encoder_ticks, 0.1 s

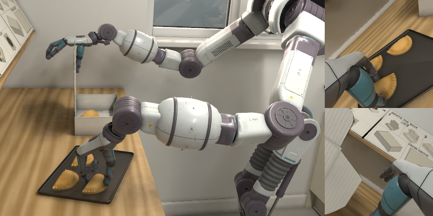R joints 56 14 -15 74 31 -49 -8, 973 -157 1052, 45 16 -88, 84 27 48, 119, tips 21 -14 152, 30 130 154, 6 130 154. L joints 36 50 -11 76 60 -66 -19, 713 584 886, -8 2 -100, -97 23 8, 22, tips 22 -28 153, 23 -87 154, 9 -54 86. Torso joints 545. Base. Camera 567 1622 1507, -4 -94 -34, -100 1 6
2685,2202,1872,2889,2398,1494,1962,119,21,-14,152,30,130,154,6,130,154,2462,2611,1927,2914,2730,1293,1836,22,22,-28,153,23,-87,154,9,-54,86,545,0,0,2048

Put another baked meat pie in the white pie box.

2685,2202,1872,2889,2398,1494,1962,119,21,-14,152,30,130,154,6,130,155,2463,2611,1926,2913,2729,1291,1836,6,23,-40,151,24,-77,152,9,-54,82,545,0,0,2048
